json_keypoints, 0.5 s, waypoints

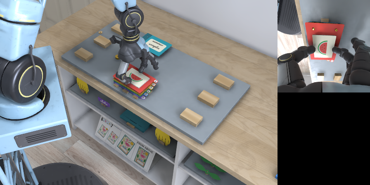R 460 173 67, 5 -5 -100, 84 54 2, 51, tips 0 -38 163, 30 94 176, 0 37 167, -30 95 176. Camera 183 -741 973, 21 66 -72, 95 -31 0
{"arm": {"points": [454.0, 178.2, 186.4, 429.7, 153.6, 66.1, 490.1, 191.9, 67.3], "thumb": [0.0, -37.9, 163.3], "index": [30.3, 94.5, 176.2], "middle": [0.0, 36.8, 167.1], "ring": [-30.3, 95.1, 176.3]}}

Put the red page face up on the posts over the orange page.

{"arm": {"points": [454.8, 178.1, 182.9, 436.9, 157.5, 62.6, 484.6, 187.8, 63.7], "thumb": [0.0, -36.0, 162.3], "index": [30.3, 95.1, 176.0], "middle": [0.0, 33.7, 166.1], "ring": [-30.3, 94.7, 176.5]}}
